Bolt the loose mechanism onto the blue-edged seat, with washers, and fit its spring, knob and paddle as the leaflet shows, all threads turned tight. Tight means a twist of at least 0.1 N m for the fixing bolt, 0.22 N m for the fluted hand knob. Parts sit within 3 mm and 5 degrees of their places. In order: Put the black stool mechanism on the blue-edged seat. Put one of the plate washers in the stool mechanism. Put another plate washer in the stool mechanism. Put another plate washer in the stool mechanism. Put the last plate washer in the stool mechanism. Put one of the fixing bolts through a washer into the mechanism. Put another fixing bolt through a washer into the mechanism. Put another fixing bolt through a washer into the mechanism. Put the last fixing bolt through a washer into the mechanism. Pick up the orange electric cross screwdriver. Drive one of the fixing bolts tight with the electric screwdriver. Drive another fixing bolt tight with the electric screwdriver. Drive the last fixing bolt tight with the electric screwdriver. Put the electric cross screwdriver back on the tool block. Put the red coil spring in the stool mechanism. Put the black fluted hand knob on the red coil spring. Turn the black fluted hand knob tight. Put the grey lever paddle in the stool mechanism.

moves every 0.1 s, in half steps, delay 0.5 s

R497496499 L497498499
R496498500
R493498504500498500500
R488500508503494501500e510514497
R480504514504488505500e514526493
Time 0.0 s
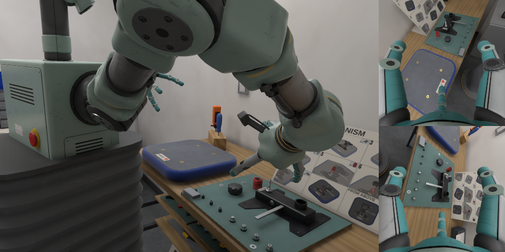C515 R546560395497557582590465527142t500418647i571541647m429541647e497491313 L478540515572561466478473406142t500582647i571459647m429459647e388555546

R473506522505484506500e520540490
R463510529506478508500e523550489
R457512535506474508500e531562491
R451514540506468508500e537570493
R448516543505462506500e546578498
R446518544503460505500e550584502
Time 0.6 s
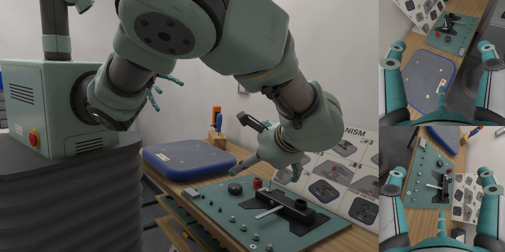C515 R545560396495556583589465529142t500418647i571541647m429541647e498492312 L478540515572561466478473406142t500582647i571459647m429459647e388555546

R450520543499458503500e555586508
R455522540496456500500e558588514
R462524536489458496500e563586525 L496498500
R473526536484458490500e568578534
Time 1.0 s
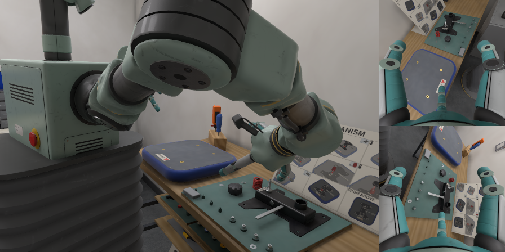C515 R540562401482552583587468538142t500418647i571541647m429541647e501501311 L478540515572561466478473406142t500582647i571459647m429459647e389555546

R484524535480462486500e569568542
R496522538476464478500e575560552 Le502502499
R508518539473468473500e578548560
R522510540470472466500e578538569 Le502504499
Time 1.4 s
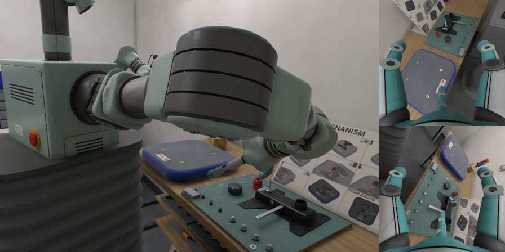C515 R531566408464551578577469556142t500418647i571541647m429541647e509514311 L478540515572561466478473406142t500582647i571459647m429459647e389555546

R537504540467478460500e576522574
R551496540468484458500e574508577
R561492539470488457500
R570490537473488458500
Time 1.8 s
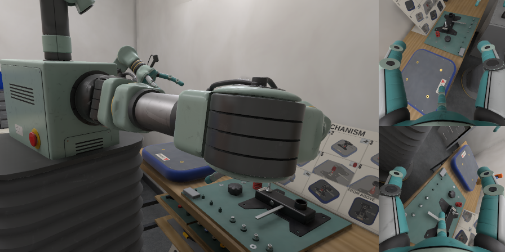C515 R528570413452560564561471574142t500418647i571541647m429541647e518525316 L478540515572561466478473406142t500582647i571459647m429459647e388555546

R571488532473486460500e558480581
R573486526475486463500e551462577 Le500498500
R574482519474486466500e542448571
R577476511474488466500e535438567
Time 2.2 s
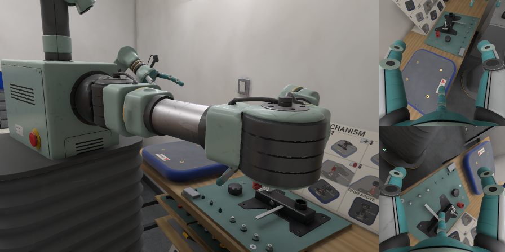C515 R533573418457578546545474585142t500418647i571541647m429541647e530530326 L478540515572561466478473406142t500582647i571459647m429459647e389555546

R584464503471490463500e531428567
R585454496471494463500e523426556
R572456492473496469500e515432548
R562456490477498471500e510442538
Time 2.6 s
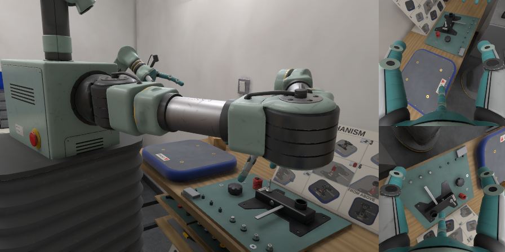C515 R544572423472590532534478591142t500418647i571541647m429541647e539528338 L478540515572561466478473406142t500582647i571459647m429459647e389555546

R552458488481500474500e505446533
R545458487482500478500e502452528
R536464487487502482500e500458522
R526470489488502486500
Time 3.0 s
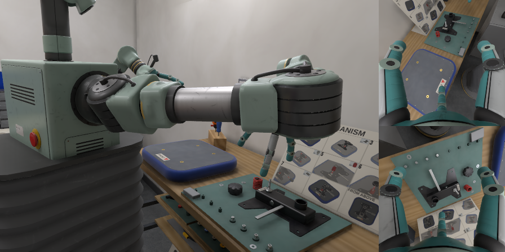C515 R556569424486597518526486596142t500418647i571541647m429541647e543519346 L478540515572561466478473406142t500582647i571459647m429459647e389555546

R516478492
R509484496
hold
R499494498499500498500
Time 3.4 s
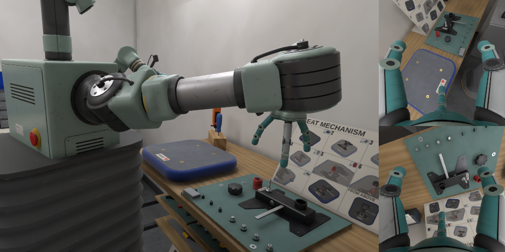C515 R566563422500600507524493597142t500418647i571541647m429541647e544511351 L478540515572561466478473406142t500582647i571459647m429459647e388555546

hold
hold
hold
hold
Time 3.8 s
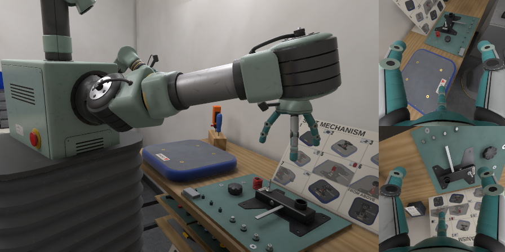C515 R570560421505600502524496597142t500418647i571541647m429541647e544507353 L478540515572561466478473406142t500582647i571459647m429459647e389555546

R496496500
R493494499
hold
R493494499
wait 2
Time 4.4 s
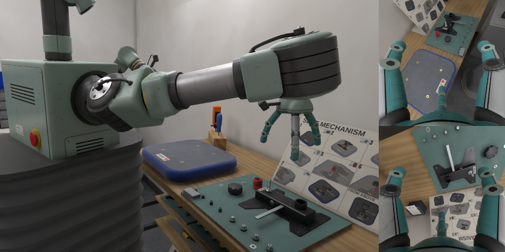C515 R571559420506600502524497597142t500418647i571541647m429541647e544507353 L478540515572561466478473406142t500582647i571459647m429459647e389555546

hold
R526500512503502487500t500507500i494496500m506496500e507508510 L485512537504490505500
R557506525507506474500t500512500i490494500m510494500e512520516 L472526574509478509500
R587510537510510462500t500511500i490494500m510494500e517524525 L456540606512470512500
R603514545511512459500t500509499i491495499m509495499 L446544618515466513500
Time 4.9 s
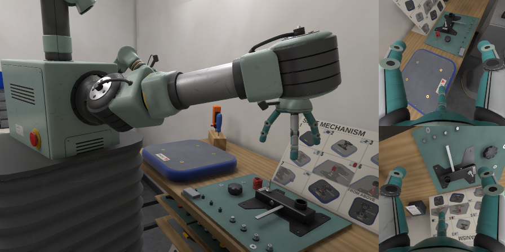C515 R570559420506600502524497597142t500418647i571541647m429541647e544507353 L478540515572561466478473406142t500582647i571459647m429459647e389555546

R600514545510512462500t500506500i491495500m509495500 L438546619516466514500
R586514540507512470500t500505500i496498500m504498500 L433544618517466516500
R560510526t500506500i496498500m504498500 L427542614516466519500
Rt500499500i495497500m505497500 L421538610516468519500
R512500505t500511501i478487499m522487499 L414536607516468519500e427482491
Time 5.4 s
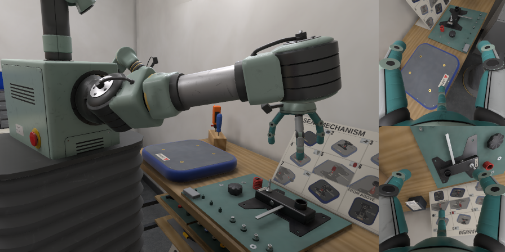C515 R577560423516599504526492596126t500429647i562535647m438535647e545509354 L475543523572564474487475404142t500582647i571459647m429459647e383554547

Rt500502500i499499500m501499500 L410534602516468519500
Rt500507500i495497500m505497500 L404532600516468519500
Rt500498499i510506500m490506500 L405528591514470520500
L428520567512478514500
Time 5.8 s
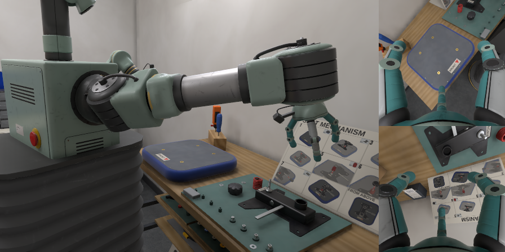C515 R592562430532594506530483594111t500436647i555532647m445532647e547510360 L466551542570571492506483402142t500582647i571459647m429459647e369552547

L456510537
hold
hold
hold
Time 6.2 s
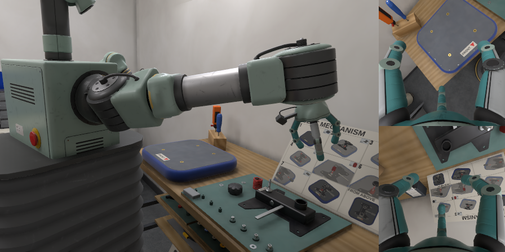C515 R593563431534594507530482594094t500441647i546526647m454526647e548510360 L453557559562578509523492403142t500582647i571459647m429459647e358549545

hold
hold
hold
L496496497
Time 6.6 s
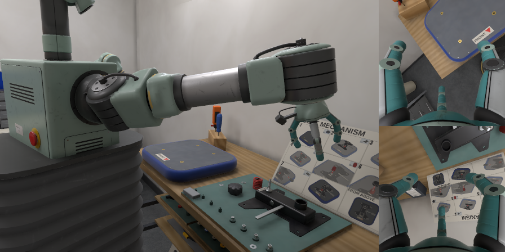C515 R593563431534594507530482594104t500440647i552530647m448530647e548510361 L444560567556581518533498406142t500582647i571459647m429459647e351546544

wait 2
L496496497 B501502498
B505509493
B510520485
B515531477
B520541470
B526549463
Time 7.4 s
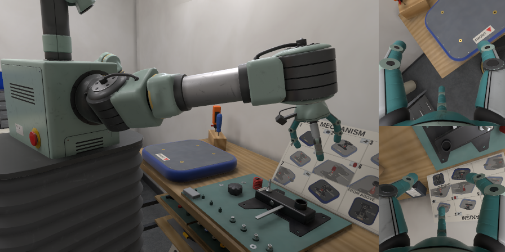C515 R593563431534594507530482594104t500440647i552530647m448530647e548510361 L444560567556581518533499406142t500582647i571459647m429459647e351546544

B530555458
L500498500 B532559455
B532561453
B533562452
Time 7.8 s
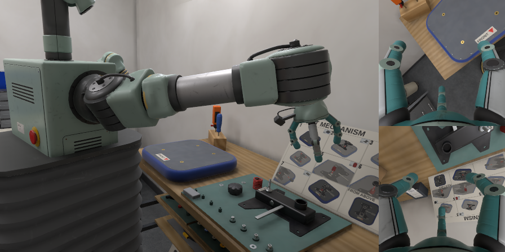C515 R592563430534594506534482592104t500440647i552530647m448530647e543510363 L447559572556581517529499404142t500582647i571459647m429459647e352546553

B533560453
B531557456
B527552460
B523546466
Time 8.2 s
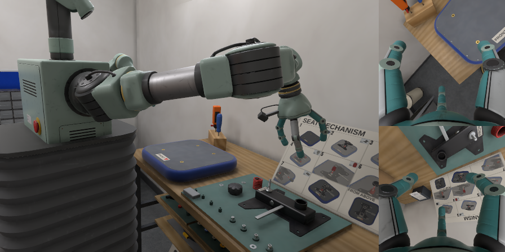C515 R583563434535594502544482588104t500440647i552530647m448530647e527510372 L455560592558581510519499402142t500582647i571459647m429459647e360546582

B519537472
B514527480
B508515488
hold
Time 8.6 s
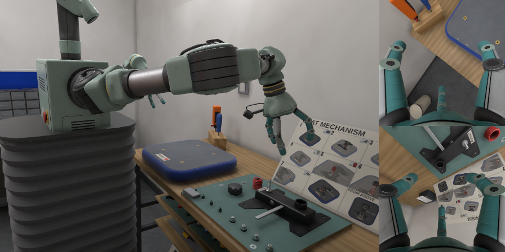C515 R574563438535594497555482582104t500440647i552530647m448530647e511510383 L468560611559581502505499400142t500582647i571459647m429459647e373546614

hold
hold
hold
hold
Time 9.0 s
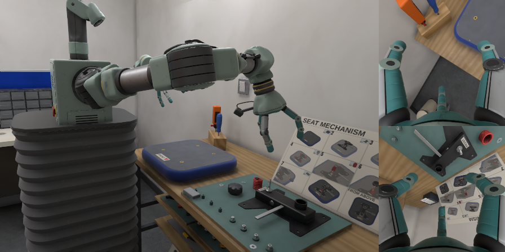C515 R569562442534594494562483577104t500440647i552530647m448530647e501511391 L478560623559581497497498400142t500582647i571459647m429459647e383546634

hold
hold
hold
hold
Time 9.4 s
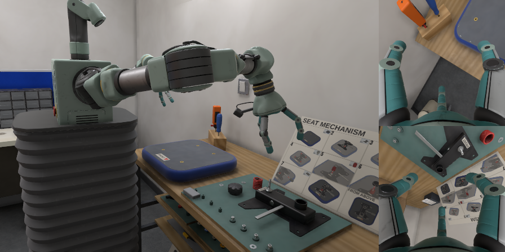C515 R568563440534594494562482576104t500440647i552530647m448530647e500511392 L479559622559581497496499400142t500582647i571459647m429459647e384546635

hold
hold
hold
R523516511501508506500
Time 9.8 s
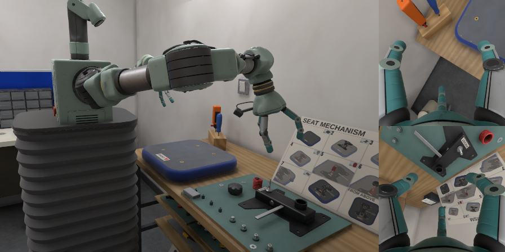C515 R569563441534594494562482576104t500440647i552530647m448530647e500510393 L479560623559581497496499400142t500582647i571459647m429459647e384546635

R548536521503516514500
R568566529505524524500
R575590535508528530500
R562606532512526534500
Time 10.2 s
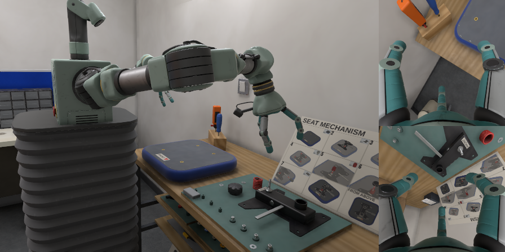C515 R568563441534594494562482576104t500440647i552530647m448530647e500510392 L479559623559581497496499400142t500582647i571459647m429459647e384546635

R547612528513524536500
R527604518514520533500
R512588512512516530500
R503558505
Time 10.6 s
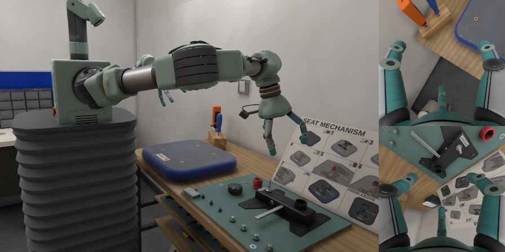C515 R574567443528596493568485572104t500440646i552530647m448530647e505510399 L479559623559581497496499400142t500582647i571459647m429459647e384546635

R499530503
hold
hold
hold
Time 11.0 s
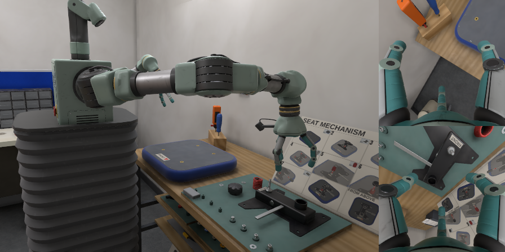C515 R582584448508600496579496562104t500440646i552530647m448530647e515517415 L479560623559581497496499400142t500582647i571459647m429459647e384546635

hold
R498498501
R498502501
R498524501
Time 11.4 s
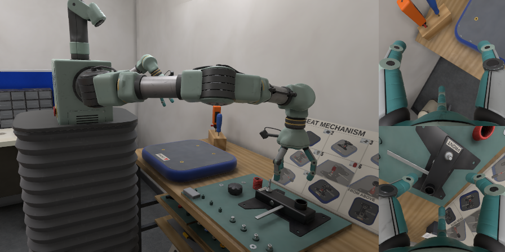C515 R583592449500600500581500558104t500440646i552530647m448530647e518522421 L479559623559581497496499400142t500582647i571459647m429459647e384546635

R498550501
R496570502501500502500
R496576502
R496570502
R497564499
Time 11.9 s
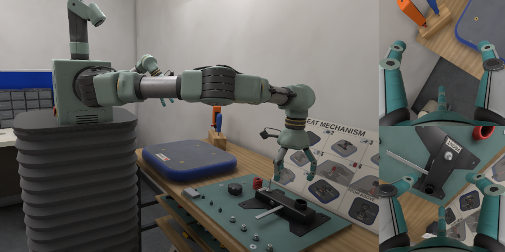C515 R583592449500600500581500558104t500440646i552530647m448530647e518522421 L479560623559581497496499400142t500582647i571459647m429459647e384546635

R497556499
R497554499
R496552500
R496550500
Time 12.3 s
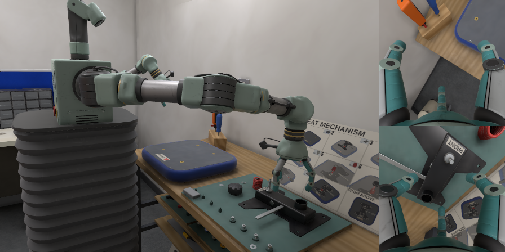C515 R583602449499600500581501558104t500440646i552530647m448530647e519527423 L479560623559581497496499400142t500582647i571459647m429459647e384546635

R496536500
R497520499
hold
Rt500507500i497498500m503498500
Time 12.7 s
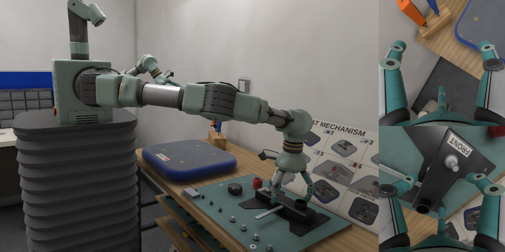C515 R583612449499600500581501558104t500440646i552530647m448530647e519533424 L479559623559581497496499400142t500582647i571459647m429459647e384546635

Rt500508500i496498500m504498500
hold
Rt500502500i496498500m504498500
Ri496498500m504498500
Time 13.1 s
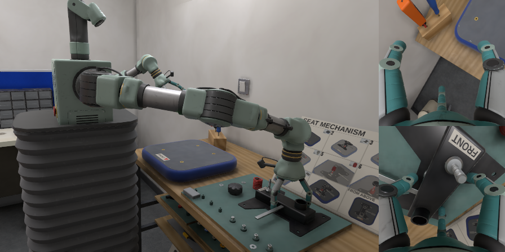C515 R583618449499600500581501558104t500440646i552530647m448530647e520537426 L479560623559581497496499400142t500582647i571459647m429459647e384546635

Ri496498500m504498500
Rt500501500i496498500m504498500
Rt500503500i496498500m504498500
Rt500504500i496497500m504497500
Rt500505500i496497500m504497500
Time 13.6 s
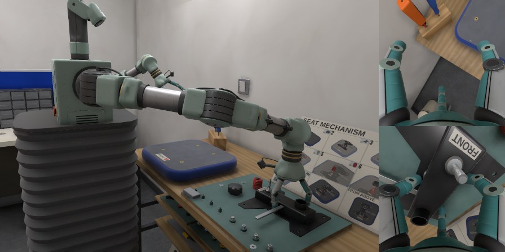C515 R583618449499600500581501558093t500447647i548528647m452528647e520537426 L479559623559581497496499400142t500582647i571459647m429459647e384546635

Rt500505500i496497500m504497500
Rt500499500i496498500m504498500
Rt500499500i496498500m504498500
Ri495498500m505498500
Ri495497500m505497500
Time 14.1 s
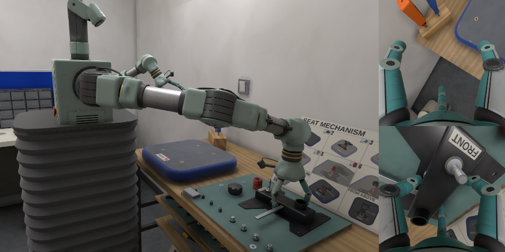C515 R583618449499600500581501558084t500449647i543525647m457525647e520537426 L479559623559581497496499400142t500582647i571459647m429459647e384546635

Ri495497500m505497500
Ri495497500m505497500
Ri495497500m505497500
Ri495497500m500499500
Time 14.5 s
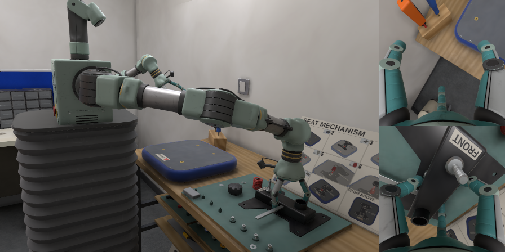C515 R583618449499600500581501558077t500450647i538522647m462522647e520537426 L479559623559581497496499400142t500582647i571459647m429459647e384546635

Ri495497500
Ri495496500
Ri495496500
Ri495495499
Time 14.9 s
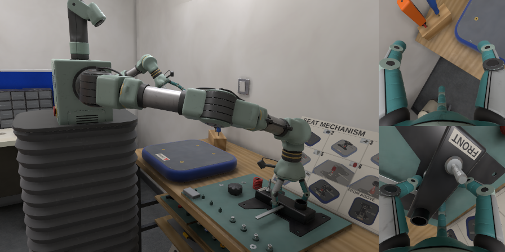C515 R583618449499600500581501558070t500449647i533520647m467519647e520537426 L479559623559581497496499400142t500582647i571459647m429459647e384546635

Ri494495499
Ri494495499
hold
Ri494494499
Ri494494499
Ri494494499
Ri494493499
Ri493493499
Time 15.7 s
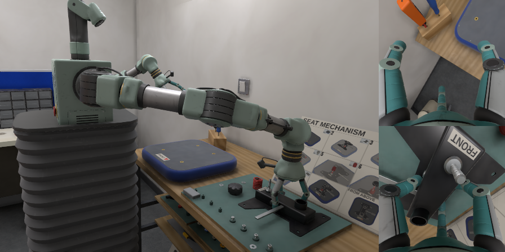C515 R583618449499600500581500558065t500449647i527518648m467519647e520537426 L479560623559581497496499400142t500582647i571459647m429459647e384546635

hold
Ri492492498
Ri492492498
Ri492491498
Ri492491498
Rt500501500i492491498
Ri491490498
Ri491490497
Rt500501500i490490497
Ri490489497
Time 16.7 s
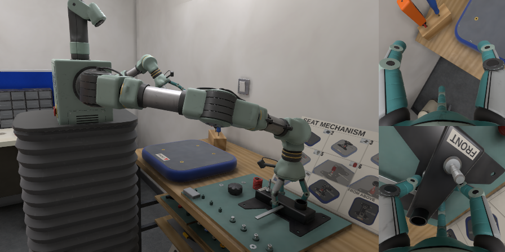C515 R583618450499600500581500558062t500448647i521516649m467519647e520537426 L479560623559581497496499400142t500582647i571459647m429459647e383546635

Rt500501500
Ri490488497
Rt500501500i490488497
Ri489488496
Rt500501500i488487496
Rt500507500i485485491m509496498
Rt500522496i470476477m526486489
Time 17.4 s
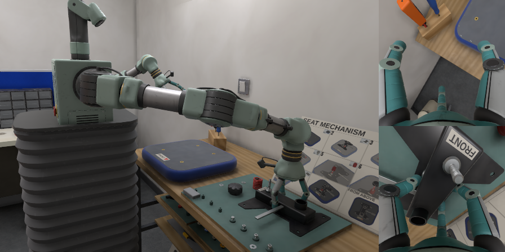C515 R583617450500600500581500558059t500447647i516516651m467519647e520537426 L479560623559581497496499400142t500582647i571459647m429459647e383546635

Rt500536491i459469460m539478478
Rt500540488i461467456m535478476
Rt500543486i470466464m523478483
Ri474466468m518478486
Rt500541487i475465468m517477486
Ri476464467
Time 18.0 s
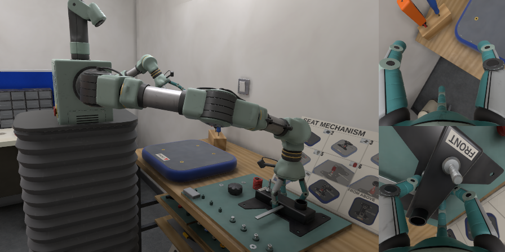C515 R583618450500600500581500558046t500449647i505515647m479515644e520537426 L479560623559581497496499400142t500582647i571459647m429459647e383546635

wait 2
R495478494i477463468m516476486
R495458494
R494432496502492499500i479463469m515476486
R493404508502478499500i481464471
R484384521500464500500i481464468m526483479
R474380533500456500500i474471464
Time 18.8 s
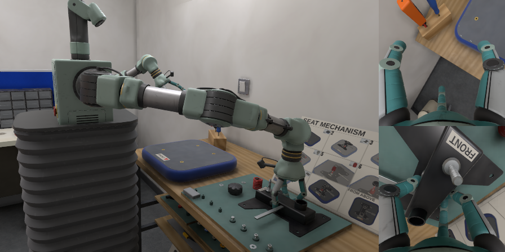C515 R583618450499600500581500559040t500449646i497513645m487514641e520537426 L479560623559581497496499400142t500582647i571459647m429459647e383546635

R465384546498452501500
R457400557499450503500
R449414565499450503500e498444510
R444424572499450503500e497450513
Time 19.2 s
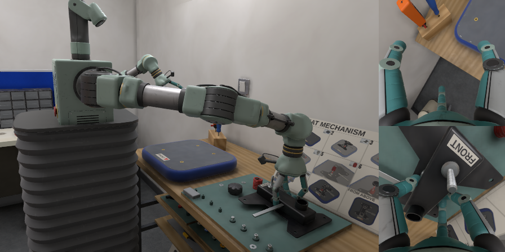C515 R583612449500600501579500561040t500446646i495511644m484511642e519533423 L480559622558581497496499400142t500582647i571459647m429459647e384546635

R437428580499448503500e500456518
R431436587499448503500e503464525
R426448594498448501500e504466531
R424460600498448501500e507468541
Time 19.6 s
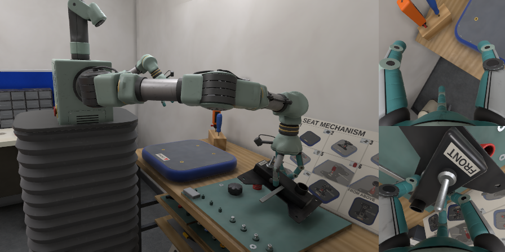C515 R579596455500600501562499579040t500447646i494512644m485511642e518524420 L479559623559581497496499400142t500582647i571459647m429459647e383546635

R424472604496450500500e509474551
R427478605496450500500e512478561
R427486605496450500500e515488566
R427490605497448499500e515490571
